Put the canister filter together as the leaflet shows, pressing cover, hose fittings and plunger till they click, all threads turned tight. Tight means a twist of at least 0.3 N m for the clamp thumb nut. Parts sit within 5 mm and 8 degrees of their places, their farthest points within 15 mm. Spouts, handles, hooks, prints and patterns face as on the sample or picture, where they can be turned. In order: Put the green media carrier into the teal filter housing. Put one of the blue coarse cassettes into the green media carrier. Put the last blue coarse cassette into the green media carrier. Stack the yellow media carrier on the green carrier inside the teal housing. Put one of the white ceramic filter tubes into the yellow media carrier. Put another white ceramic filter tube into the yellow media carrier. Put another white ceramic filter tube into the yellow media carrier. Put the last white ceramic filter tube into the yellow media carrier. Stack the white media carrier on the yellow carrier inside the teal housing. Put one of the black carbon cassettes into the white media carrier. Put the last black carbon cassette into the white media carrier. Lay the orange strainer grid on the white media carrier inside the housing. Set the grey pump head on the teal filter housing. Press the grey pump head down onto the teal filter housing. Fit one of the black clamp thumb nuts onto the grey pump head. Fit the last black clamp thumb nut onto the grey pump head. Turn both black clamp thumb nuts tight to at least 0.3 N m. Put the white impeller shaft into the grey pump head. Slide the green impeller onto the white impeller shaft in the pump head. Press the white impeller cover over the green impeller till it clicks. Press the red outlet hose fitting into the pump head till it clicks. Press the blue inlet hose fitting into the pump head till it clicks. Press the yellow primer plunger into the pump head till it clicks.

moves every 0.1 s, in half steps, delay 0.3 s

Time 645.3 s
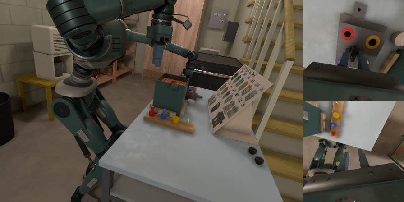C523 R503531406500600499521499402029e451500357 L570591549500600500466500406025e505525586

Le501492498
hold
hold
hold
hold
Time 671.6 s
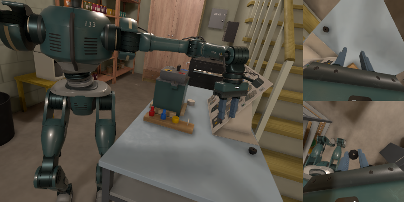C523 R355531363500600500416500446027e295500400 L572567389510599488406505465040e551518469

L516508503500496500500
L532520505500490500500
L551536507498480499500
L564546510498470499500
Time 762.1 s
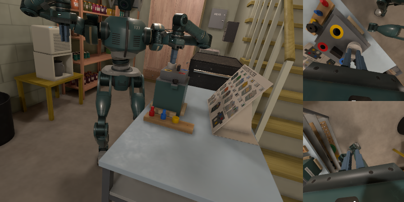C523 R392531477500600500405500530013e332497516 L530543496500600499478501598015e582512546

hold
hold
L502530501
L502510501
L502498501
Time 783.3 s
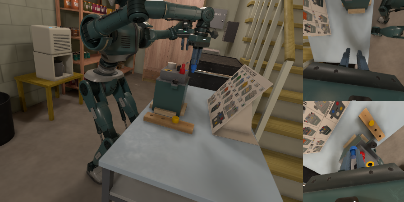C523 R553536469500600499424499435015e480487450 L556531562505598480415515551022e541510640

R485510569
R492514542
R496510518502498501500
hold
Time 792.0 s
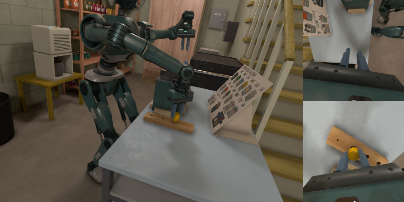C523 R536592434500600500410500456031e466512427 L556531562505598480415515551022e541510640

R496402518502486501500
R493404525501480503500e490452509
R493408533499478502500e492452512
R489414545500474500500e492454512
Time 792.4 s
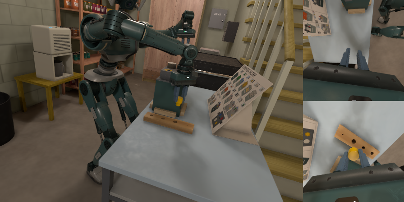C523 R536572435501600500412501453031e462502427 L556531562505598480415515551022e541510640

R485422556500472500500e492460512
R482438570500472500500
R481454580500472500500
R477470590502474501500
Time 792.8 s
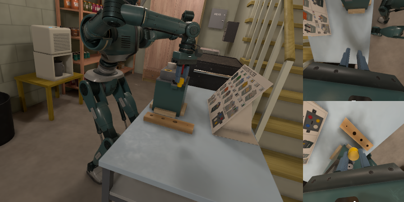C523 R534551443500600500421500438031e460492429 L556531562505598480415515551022e541510640

R474484593501478503500
R474500588500482500500
R474510580500486500500
R481514561502490501500
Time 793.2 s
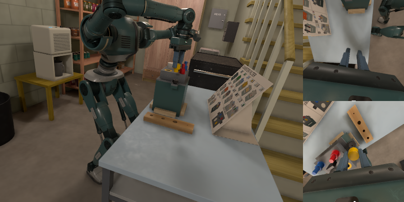C523 R530541460500600500436500423031e460486432 L556531562505598480415515551022e541510640

R489510538502494501500
R494506517
R498502506500498500500
hold
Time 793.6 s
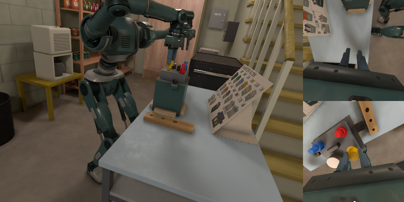C523 R524542477500600500445500417031e462484435 L556531562505598480415515551022e541510640

hold
R500508500
R500518500499500497500
R500524500
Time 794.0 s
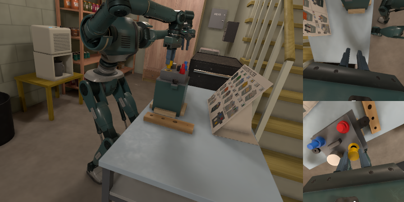C523 R523542479500600500446500416031e463484435 L556531562505598480415515551022e541510640

R500522500
R501520498
R500520500
R500512500
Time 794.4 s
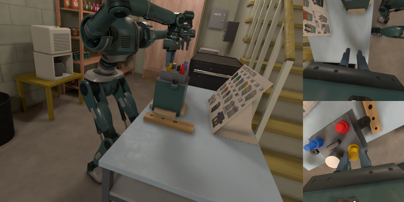C523 R523546479501600500446500416031e463485434 L556531562505598480415515551022e541510640

hold
R500506500
hold
R500508500
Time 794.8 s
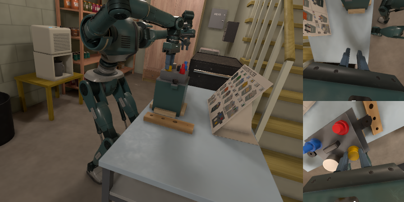C523 R524549479501600500446500416031e464486434 L556531562505598480415515551022e541510640

R500518500
R500528500
R500538500
R498546499
R499544502e506508500
Re504506499
hold
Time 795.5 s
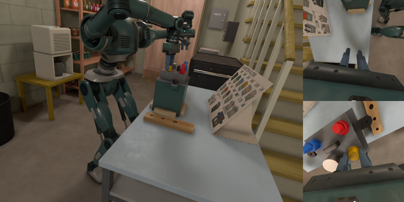C523 R524549479502600499446500416031e464487434 L556531562505598480415515551022e541510640

hold
R499542502
R499548502
R499550502
hold
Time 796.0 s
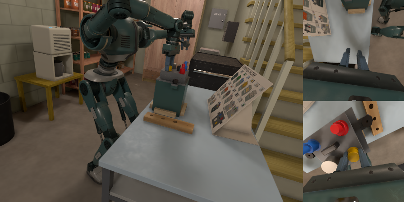C523 R524551479501600499446500416031e464486434 L556531562505598480415515551022e541510640

hold
R499528502
R499508502
R499500502
R499496502
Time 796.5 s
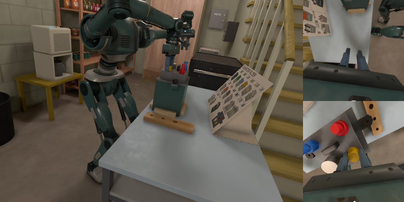C523 R524551479501600499446500416031e464486434 L556531562505598480415515551022e541510640

R499494502
hold
hold
R499494502502500501510
R499494502502500501507
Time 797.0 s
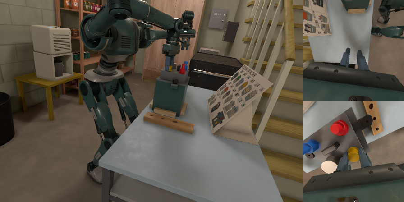C523 R524551479501600499446500416031e464486434 L556531562505598480415515551022e541510640

hold
hold
hold
hold
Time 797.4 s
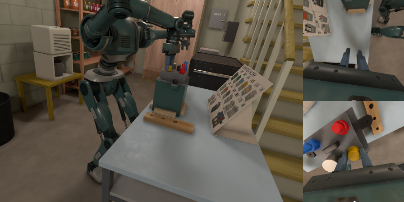C523 R523550479501600499446500416038e464486434 L556531562505598480415515551022e541510640

R500484500
R499466497
R491460490501500498500
R478466478501500492500
R460476456505500480500
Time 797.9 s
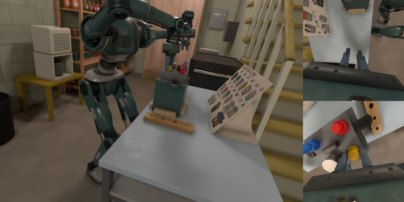C523 R523549479501600500446500416038e463485434 L556531562505598480415515551022e541510640

R445484439507500473507
R434488428507500473500
R431490430506500477500
R430490433503500486500e379536471
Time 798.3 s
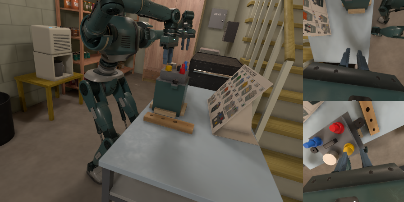C523 R519541474508600501446505416038e453484429 L556531562505598480415515551022e541510640

R430490440e400530484
R443492457e429524492
R463494472
R482498485
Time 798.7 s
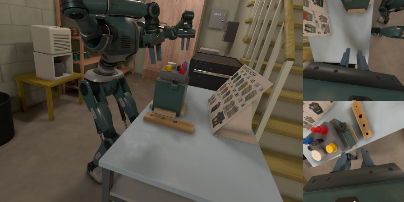C523 R504539459526597506448518416045e425491418 L556531562505598480415515551022e541510640

hold
hold
hold
hold
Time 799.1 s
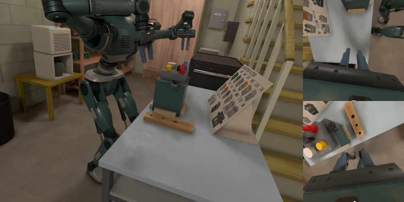C523 R495537452526597505449518416045e414496417 L556531562505598480415515551022e541510640

hold
hold
hold
hold
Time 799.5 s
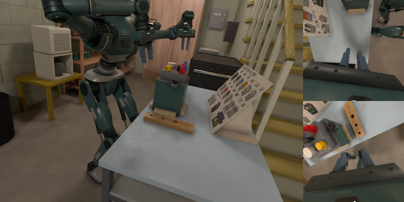C523 R495537452525597505448518416045e414496417 L556531562505598480415515551022e541510640

hold
hold
hold
hold
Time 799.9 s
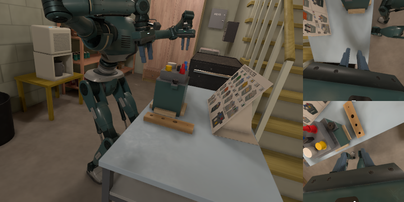C523 R495537452525597505448518416045e414496417 L556531562505598480415515551022e541510640

done
